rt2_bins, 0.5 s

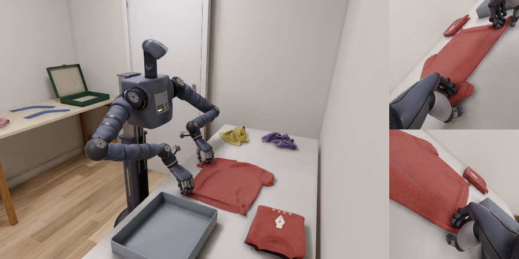R 413 -236 16, 4 0 -100, 100 1 4, 26, tips 15 26 124, 21 67 125, 4 67 125, -13 68 121, -28 70 109. L 367 62 17, 6 -2 -100, -96 28 -7, 34, tips 15 -22 125, 21 -71 125, 4 -72 125, -12 -72 122, -27 -74 109. Base. Camera 939 -1148 742, -43 82 -36, 88 47 2

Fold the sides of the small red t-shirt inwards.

0 130 128 127 128 130 128 223 128 134 128 128 120 128 128 123 128 128 123 128 128 121 128 131 127 128 128 130 128 204 128 121 128 128 135 128 128 135 129 128 134 128 128 135 128 128 128 128
